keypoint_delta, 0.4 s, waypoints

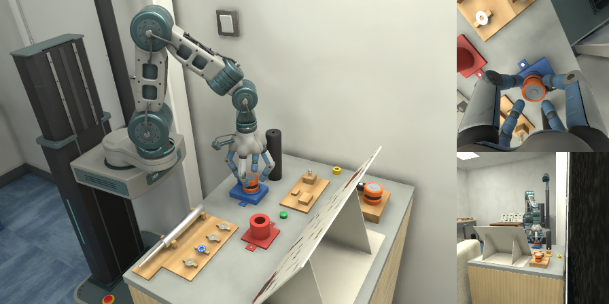R 7 664 959, 0 100 0, 36 0 93, 57, tips 0 -37 157, 38 0 157, 0 39 157, -37 0 157. Base. Camera 744, -5 52 86, 100 9 0

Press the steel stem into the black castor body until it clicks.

R522457468529507555499487525t500509501i491500500m500490500r509500500 B500500500
